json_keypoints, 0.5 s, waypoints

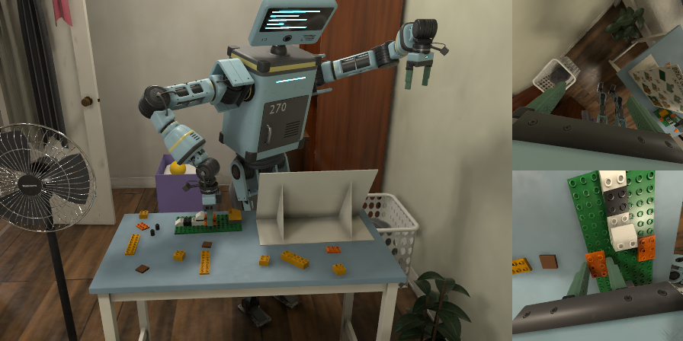R 210 -495 46, 0 0 -100, -83 55 0, 31. L 530 281 513, 0 0 -100, 0 -100 0, 110. Base. Camera 1421 -1270 828, -71 59 -38, 64 77 0
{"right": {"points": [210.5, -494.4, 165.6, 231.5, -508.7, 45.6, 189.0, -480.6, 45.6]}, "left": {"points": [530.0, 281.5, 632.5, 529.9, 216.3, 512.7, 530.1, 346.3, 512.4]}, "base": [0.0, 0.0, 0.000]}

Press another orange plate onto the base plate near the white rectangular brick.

{"right": {"points": [210.1, -494.3, 147.1, 218.3, -500.2, 27.1, 201.4, -489.0, 27.2]}, "base": [-0.1, 0.1, 0.000]}
